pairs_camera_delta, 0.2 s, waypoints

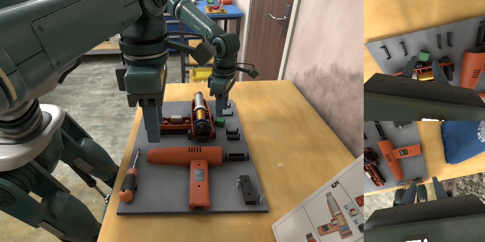R -46 9 415, 4 82 57, -1 57 -82, 41. L 129 -38 781, 4 82 57, -43 53 -73, 41. Base. Camera 497, -4 -82 -57

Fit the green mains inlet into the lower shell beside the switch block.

R: position x=+0 y=+0 z=+0 | L: position x=+1 y=+15 z=+12 | base forward=+0 left=+0 turn_left=+0.0
